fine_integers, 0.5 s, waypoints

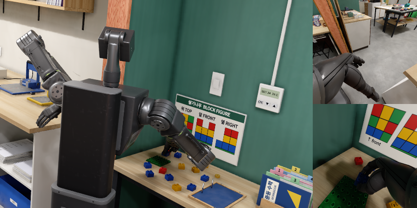R 592 -128 50, 12 36 -92, 95 -32 0, 26, tips 13 19 104, 20 57 105, 6 58 105, -8 35 48, -18 34 44. L 289 415 196, 42 40 -82, 85 -48 21, 81, tips 13 10 103, 18 -89 104, 3 -89 105, -11 -90 102, -24 -88 86. Base. Camera -1241 -542 790, 93 26 -25, 29 -95 12
59241,-12836,4953,-23313,-16814,-4614,2574,1277,1908,10443,1979,5727,10526,558,5756,10516,-825,3476,4776,-1827,3415,4361,28939,41542,19614,-24433,-15354,-9012,8060,1264,1031,10331,1775,-8900,10427,335,-8949,10526,-1056,-9013,10209,-2364,-8789,8573,0,0,0

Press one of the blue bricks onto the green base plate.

58726,-11470,4337,-23587,-16486,-4674,1112,1570,4850,9359,1787,4134,10028,432,4418,9915,-833,3447,4816,-1800,3427,4355,28933,41529,19617,-24442,-15360,-9007,8060,1263,1029,10332,1776,-8898,10428,335,-8947,10526,-1057,-9014,10208,-2364,-8788,8574,-6,-7,1
